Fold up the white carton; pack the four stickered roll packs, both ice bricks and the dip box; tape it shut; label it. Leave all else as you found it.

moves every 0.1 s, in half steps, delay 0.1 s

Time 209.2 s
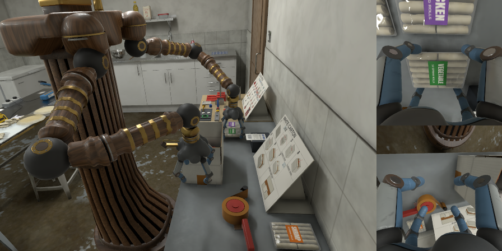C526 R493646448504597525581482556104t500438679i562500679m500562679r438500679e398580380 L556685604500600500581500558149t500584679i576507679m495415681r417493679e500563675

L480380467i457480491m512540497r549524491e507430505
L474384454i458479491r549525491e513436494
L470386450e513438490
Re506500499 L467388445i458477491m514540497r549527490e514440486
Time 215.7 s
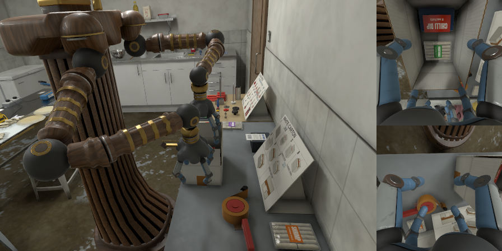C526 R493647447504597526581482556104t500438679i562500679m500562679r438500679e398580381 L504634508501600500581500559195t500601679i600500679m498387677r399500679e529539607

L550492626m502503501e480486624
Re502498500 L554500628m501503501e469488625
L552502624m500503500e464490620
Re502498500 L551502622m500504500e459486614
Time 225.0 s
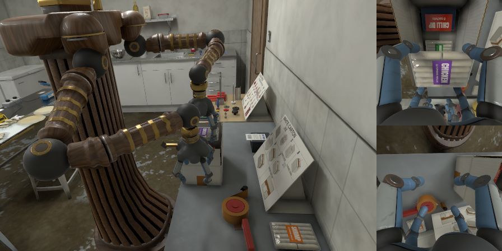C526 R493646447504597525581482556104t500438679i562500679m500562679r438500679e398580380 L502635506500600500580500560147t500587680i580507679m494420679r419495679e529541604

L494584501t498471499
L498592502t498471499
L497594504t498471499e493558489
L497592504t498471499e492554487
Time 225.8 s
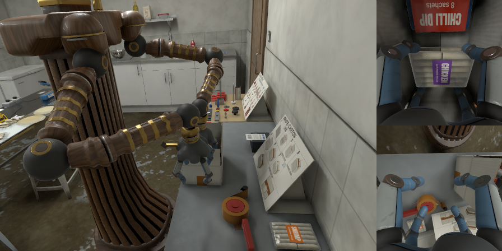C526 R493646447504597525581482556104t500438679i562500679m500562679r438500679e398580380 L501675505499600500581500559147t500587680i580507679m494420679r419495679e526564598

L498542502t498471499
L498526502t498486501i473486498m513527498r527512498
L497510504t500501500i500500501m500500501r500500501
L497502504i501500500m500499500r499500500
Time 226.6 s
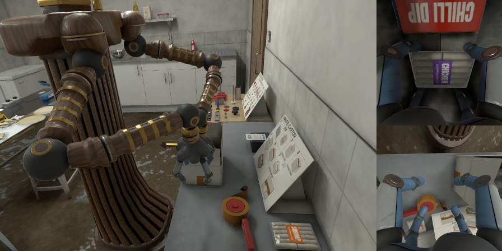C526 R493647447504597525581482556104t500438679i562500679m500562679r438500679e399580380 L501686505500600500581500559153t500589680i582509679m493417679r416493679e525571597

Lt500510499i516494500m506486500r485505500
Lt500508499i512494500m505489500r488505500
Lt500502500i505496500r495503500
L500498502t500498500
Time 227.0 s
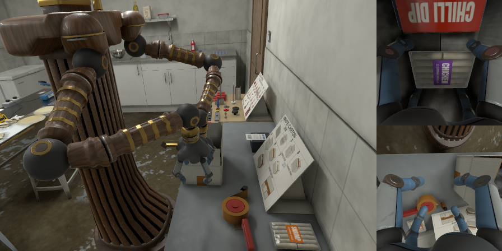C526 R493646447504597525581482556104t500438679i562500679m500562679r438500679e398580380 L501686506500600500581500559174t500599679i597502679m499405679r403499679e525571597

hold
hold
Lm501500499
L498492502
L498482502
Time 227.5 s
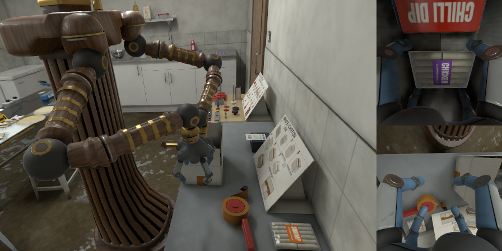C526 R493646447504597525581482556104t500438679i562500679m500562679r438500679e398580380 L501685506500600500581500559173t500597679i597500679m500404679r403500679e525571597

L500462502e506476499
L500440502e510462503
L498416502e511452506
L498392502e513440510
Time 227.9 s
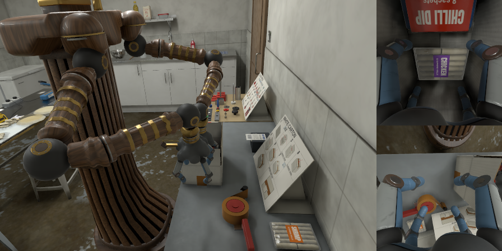C526 R493646447504597526581482556104t500438679i562500679m500562679r438500679e398580380 L501675505500600500581500559173t500597679i597500679m500404679r403500679e526566598

L497376504e513428512
L497372504e510426513
L499374504e507430511
L501376510e504428515
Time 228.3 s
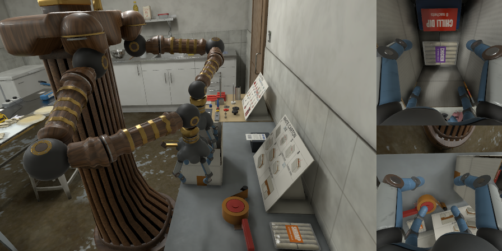C526 R493646447504597526581482556104t500438679i562500679m500562679r438500679e398580380 L501648506501600499581500559173t500597679i597500679m500404679r403500679e529550602

Re506502501 L503400541t500506500i506500499m500493500r494500499e500440542
L509446586t500507500i507500499m500492500r493500499e496462588
L515482617r494500500e489478616
L515498629e481488629
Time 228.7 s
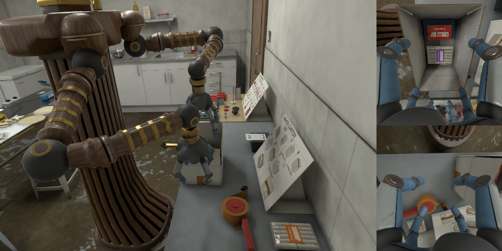C526 R493647447504597526581482556104t500438679i562500679m500562679r438500679e399581380 L503631518501600499581500559187t500603679i602500679m500397678r397500679e529537614

L515502631i501500500e471494629
L515504629e462488624
L514506627e452486621
L514504625e443480624
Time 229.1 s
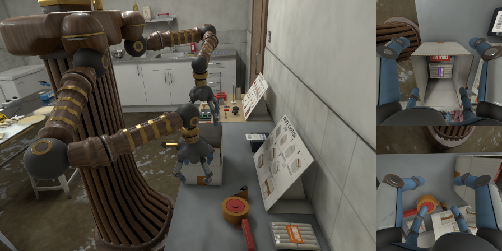C526 R493646448504597526581482556104t500438679i562500679m500562679r438500679e398581381 L506631547500600499581500559189t500604679i604500678m500396678r396500679e522534643

L516504627
L515504629
L514512627e420484602
L514520623e417484594
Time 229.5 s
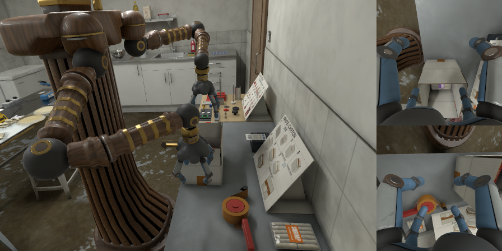C526 R493646448504597526581482556104t500438679i562500679m500562679r438500679e398581380 L510633575500600499581501558189t500604679i604500678m500396678r396500679e506531671

L513532619e419494580
L514542611
L513552605
L511560600
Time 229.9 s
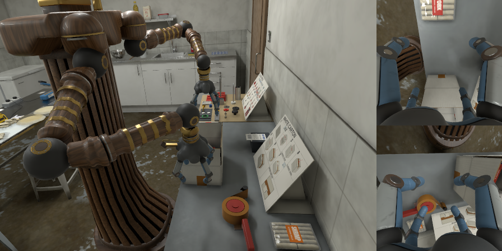C526 R493646448504597525581482556104t500438679i562500679m500562679r438500679e398581380 L513641601500600499581501558189t500604679i604500678m500396678r396500679e487529691

L511564598
L512566596e449516534
L512564596e452520528
L512564596e454520526
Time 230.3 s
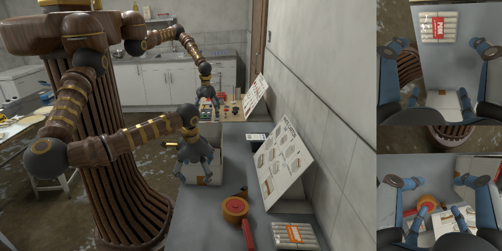C526 R493646448504597525581482556104t500438679i562500679m500562679r438500679e398581380 L516656623499600499581501558189t500604679i604500679m500396678r396500679e472534701

L510564596e459524521
L510564596502500498500
L507550573
L502520534
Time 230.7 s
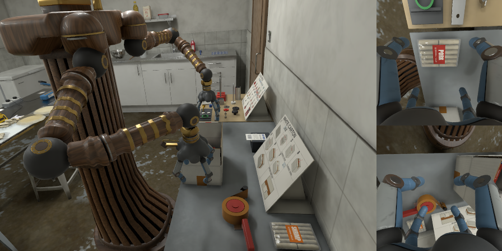C526 R493646448504597525581482556104t500438679i562500679m500562679r438500679e398580381 L518671644499600500581501558188t500604679i604500679m500396678r396500679e462539707

hold
L500496498
hold
L498518498
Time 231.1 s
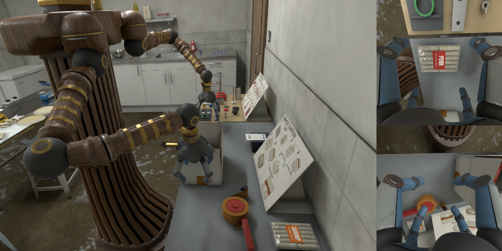C526 R493646448504597525581482556104t500438679i562500679m500562679r438500679e398580380 L518672646500600500581500558188t500604679i604500679m500396678r396500679e460540707

L498552500500498500500
L498572500
L498568500
L498556500
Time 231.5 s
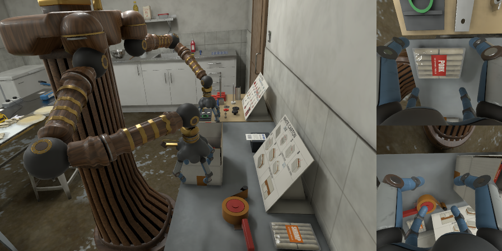C526 R493646448504597525581482556104t500438679i562500679m500562679r438500679e398580380 L518684646499600500581501559188t500604679i604500679m500396678r396500679e462548706

L496548499
L496532497t500494500i493500500m500507500r505500500e492542497
L498512500t500488500i488500500m500512500r511500500
Lt500488500i487500500m500513500r512500500
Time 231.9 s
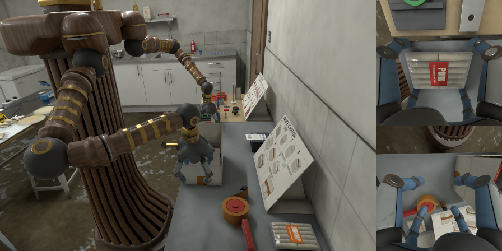C526 R493646448504597525581482556104t500438679i562500679m500562679r438500679e398580380 L518693646500600500581500559182t500602678i601500678m500400679r398500679e462558705

Lt500491500i487500500m500513500r512500500
Lt500494500i486500500m500506500r512500500
Lt500495501i486500501m500499501r513500501
Lt500494500i499499501r506500501
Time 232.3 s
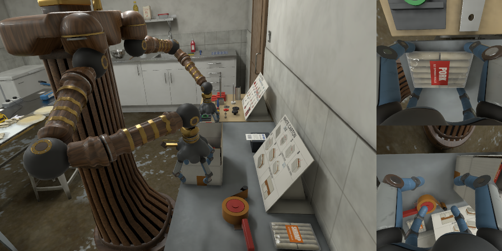C526 R493646448504597525581482556104t500438679i562500679m500562679r438500679e399581380 L518693646500600500581500559160t500590679i589501678m500410678r409500678e461558705

Lt500497501i497499501m500503501r502500501
Lt500492501i479499501m501524501r521501501
Lt500479501i459499497m501544497r541501498
Lt500467498i445499491m501556492r556501492
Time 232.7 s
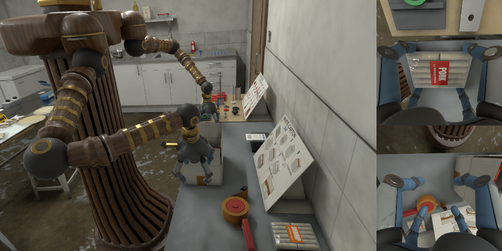C526 R493646448504597525581482556104t500438679i562500679m500562679r438500679e399581380 L518692646500600500581500559156t500588679i586502679m499412679r412499679e461558705

Li448496492m504551493r551503493
Lt500468498i453490493m508547493r548508494
Li456484493m513542494r547515493
L498502502i456483492m514543493r547517493
L498494502i456481492m515543493r546519493
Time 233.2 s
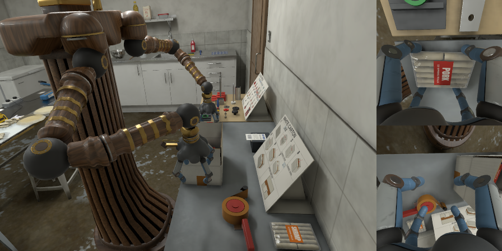C526 R493646448504597525581482556104t500438679i562500679m500562679r438500679e399581380 L518692646500600500581501559143t500583680i578510678m492421679r419491679e461558705

L498478502i456480492m516543493r546520493
L498460500i456479492r546522492
L497434494i456478492m518543493r546523492
L496402483i455476491r546525492
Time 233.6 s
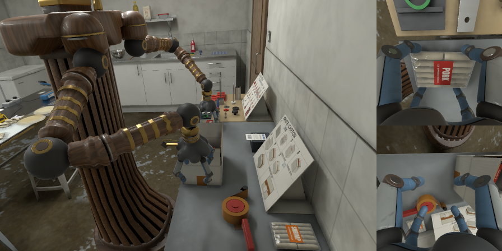C526 R493646448504597525581482556104t500438679i562500679m500562679r438500679e399581380 L518686646500600500581500559143t500584679i578509678m492421679r419492679e460555706

L493390459i455475491m519542493r546526492
L490404424i455474491m520542493r546528492
L487416399t499470498i455473491m521542493r546529492
L487420395t499471498i455472490m522542493r546531491e560470472
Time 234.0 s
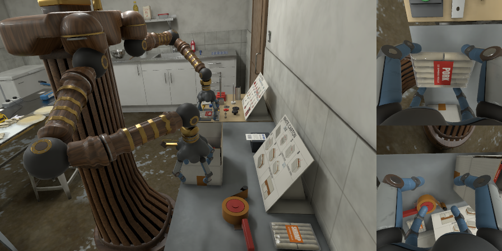C526 R493646448504597525581482556104t500438679i562500679m500562679r438500679e398581380 L517665634500600500581500559143t500584679i578508678m492421679r418493679e462542707

Re502496500 L485420395t499471498i455471490m524542493r546532491e565470466
L485420395e568472460
L485422395t499471498i455469489m525542492e570478455
L485422395t499471498i455468489m526543492e573480447
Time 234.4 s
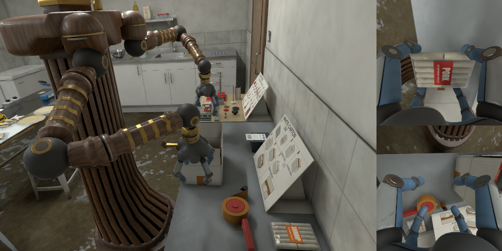C526 R493647448504597525581482556104t500438679i562500679m500562679r438500679e399580380 L514647610500600501581499559143t500584679i578508678m492421679r418493679e475536700

L484432393e579482440
L483448387t499471498m528543492r545532491e586490427
L485464383t499471498m529543491e590504415
L485480383t499471498e589512405
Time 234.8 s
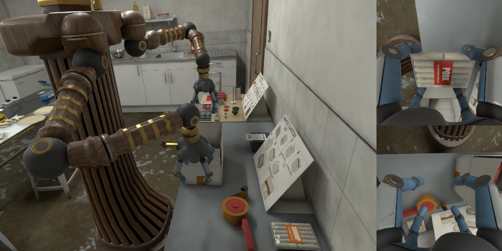C526 R493646448504597525581482556104t500438679i562500679m500562679r438500679e399580380 L511634586500600501581499559143t500584679i578508678m492421679r418493679e493532686

L485490385t499471498m530543491
L483496387t498471498m531543491r544532491
L483500387t498471498m532543490e567528386
L483500385t498471498e561522385
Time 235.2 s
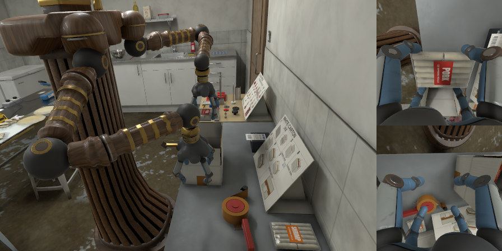C526 R493646447504597525581482556104t500438679i562500679m500562679r438500679e398580380 L508632560499600501581500559143t500584679i578508678m492421679r418493679e512535663

L485500385t498471498e554522384
L485502387t498471498e544516383
L482504389t498471498e533518383
L485498387t498471498e525518384
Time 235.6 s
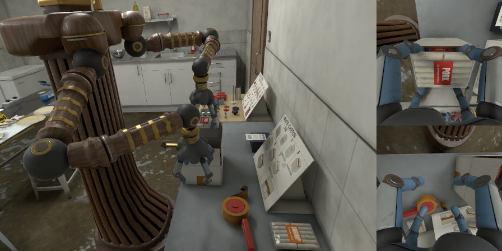C526 R493647447504597525581482556104t500438679i562500679m500562679r438500679e398581380 L505633533499600501581500559143t500584679i578508678m492421679r418493679e525540636

L485498387t498471498e517518383
L483500387t498471498r545532491e511516386
L487500416t498471498e504510412
L493498463t498471498m533543490
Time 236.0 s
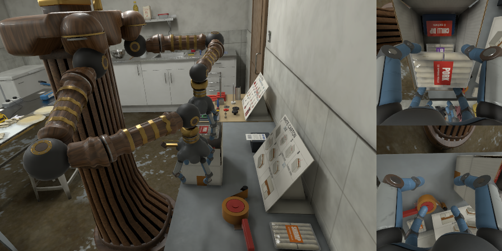C526 R493647447504597525581482556104t500438679i562500679m500562679r438500679e398580380 L502634508499600501581500559143t500584679i578508678m492421679r418493679e529543608

Lt498471498
Lt498471498
Lt498471498
L500498502t498471498
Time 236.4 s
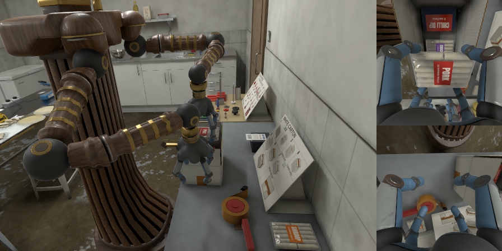C526 R493646448504597525581482556104t500438679i562500679m500562679r438500679e399580380 L502633505500600500581500559143t500584679i578508678m492421679r418493679e529543604

L498504500t498471498r546532490
L492532501t498471498
L488562502t498471498
L489586505t498471498e495552489
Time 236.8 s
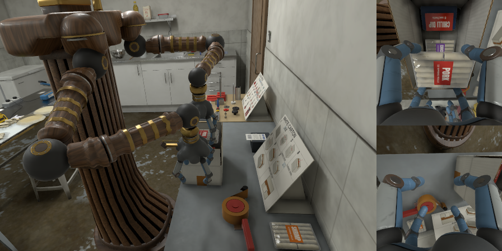C526 R493646447504597526581482556104t500438679i562500679m500562679r438500679e398580380 L501639505500600501581500559143t500584679i578508678m492421679r418493679e529546603

L496598503t498471498e493554489
L499604504t498471498e491558489
L497602504t498471498e489562491
L498594502t497471498e487560488
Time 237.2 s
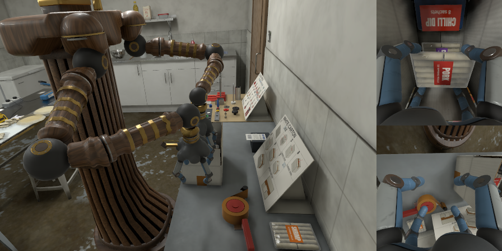C526 R493647447504597525581482556104t500438679i562500679m500562679r438500679e398580380 L501662505499600501581500559143t500584679i578508678m492421679r418493679e528558601

L498582502t497471498r547532490e489548492
L497562504t497471498e491536493
L497542504t498479500i464476494m524535495r538523495e493526495
L498520502t499493500i487494500m505512500r513505500
